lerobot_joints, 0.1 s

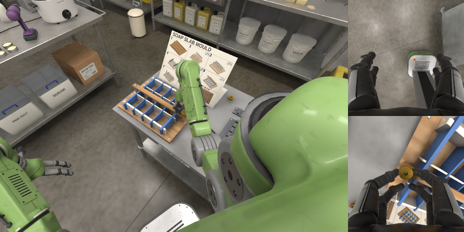R joints 22 1 42 71 118 151 47, 489 -362 91, 0 0 -100, 65 76 0, 25, tips 18 -20 147, 18 21 147, -18 13 145, -18 -12 145. L joints 10 -17 70 61 117 152 -163, 477 268 128, 0 0 -100, 0 -100 0, 126, tips 18 74 147, 18 -74 147, -18 -74 147, -18 74 147. Torso joints 742. Base. Head -33 55. Camera 93 -40 769, 48 -31 -82, -55 -84 0
{"right_j1.pos": 22.1, "right_j2.pos": 1.3, "right_j3.pos": 41.8, "right_j4.pos": 70.5, "right_j5.pos": 117.9, "right_j6.pos": 150.5, "right_j7.pos": 46.6, "right_grip.pos": 20, "right_thumb_x.pos": 18.3, "right_thumb_y.pos": -20.1, "right_thumb_z.pos": 147.3, "right_index_x.pos": 18.4, "right_index_y.pos": 20.6, "right_index_z.pos": 146.6, "right_middle_x.pos": -18.4, "right_middle_y.pos": 12.9, "right_middle_z.pos": 144.7, "right_ring_x.pos": -18.4, "right_ring_y.pos": -11.9, "right_ring_z.pos": 144.7, "left_j1.pos": 10.1, "left_j2.pos": -16.7, "left_j3.pos": 70.3, "left_j4.pos": 60.6, "left_j5.pos": 116.8, "left_j6.pos": 151.6, "left_j7.pos": -163.3, "left_grip.pos": 100, "left_thumb_x.pos": 18.4, "left_thumb_y.pos": 74.0, "left_thumb_z.pos": 146.6, "left_index_x.pos": 18.4, "left_index_y.pos": -74.1, "left_index_z.pos": 146.5, "left_middle_x.pos": -18.4, "left_middle_y.pos": -74.1, "left_middle_z.pos": 146.5, "left_ring_x.pos": -18.4, "left_ring_y.pos": 74.1, "left_ring_z.pos": 146.5, "t1.pos": 741.7, "forward.pos": 0.0, "left.pos": 0.0, "turn_left.pos": 0.0, "pan.pos": -33.2, "tilt.pos": 55.2}

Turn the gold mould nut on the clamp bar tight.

{"right_j1.pos": 23.0, "right_j2.pos": 2.8, "right_j3.pos": 36.9, "right_j4.pos": 75.4, "right_j5.pos": 114.6, "right_j6.pos": 154.4, "right_j7.pos": 69.9, "right_grip.pos": 8, "right_thumb_x.pos": 18.3, "right_thumb_y.pos": -14.0, "right_thumb_z.pos": 145.2, "right_index_x.pos": 18.4, "right_index_y.pos": 15.1, "right_index_z.pos": 145.1, "right_middle_x.pos": -18.4, "right_middle_y.pos": 14.9, "right_middle_z.pos": 145.2, "right_ring_x.pos": -18.4, "right_ring_y.pos": -13.9, "right_ring_z.pos": 145.2, "left_j1.pos": 10.1, "left_j2.pos": -16.6, "left_j3.pos": 70.3, "left_j4.pos": 60.5, "left_j5.pos": 116.8, "left_j6.pos": 151.6, "left_j7.pos": -163.3, "left_grip.pos": 100, "left_thumb_x.pos": 18.4, "left_thumb_y.pos": 74.0, "left_thumb_z.pos": 146.6, "left_index_x.pos": 18.4, "left_index_y.pos": -74.1, "left_index_z.pos": 146.5, "left_middle_x.pos": -18.4, "left_middle_y.pos": -74.1, "left_middle_z.pos": 146.5, "left_ring_x.pos": -18.4, "left_ring_y.pos": 74.1, "left_ring_z.pos": 146.5, "t1.pos": 741.7, "forward.pos": 0.0, "left.pos": 0.0, "turn_left.pos": 0.0, "pan.pos": -33.2, "tilt.pos": 55.2}
